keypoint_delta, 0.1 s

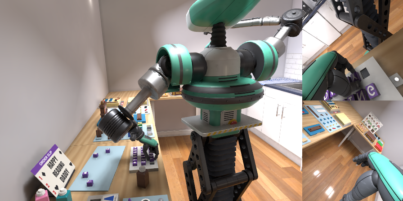R 380 80 1284, 0 100 0, -30 0 95, 96, tips 15 -12 123, 21 106 124, 4 106 125, -13 107 122, -28 104 102. L -26 571 935, 0 100 -1, -100 0 -4, 10, tips 16 -29 124, 16 -63 125, 6 -45 62, -10 -43 56, -22 -42 51. Base. Camera 606, -1 25 97, 100 5 0

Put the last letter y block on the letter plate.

R500499499 L500496499510500501491500500t500492498i500507498m500500500r500500500l500500500 B500500500
